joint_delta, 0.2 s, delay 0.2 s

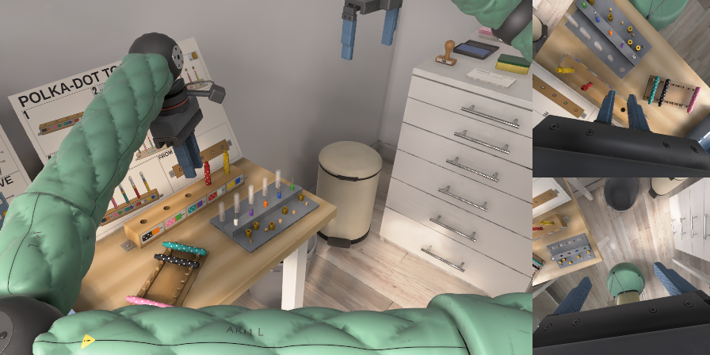R joints 94 34 -63 113 -75 116 -97, 636 -80 308, 0 0 -100, 0 -100 0, 110. L joints 89 54 -79 104 104 -101 -92, 732 278 130, -19 -12 -97, -57 82 1, 23. Torso joints 442. Camera 108 635 620, 61 -53 -59, -65 -76 1

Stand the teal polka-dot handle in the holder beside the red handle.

L459518521441645460452500
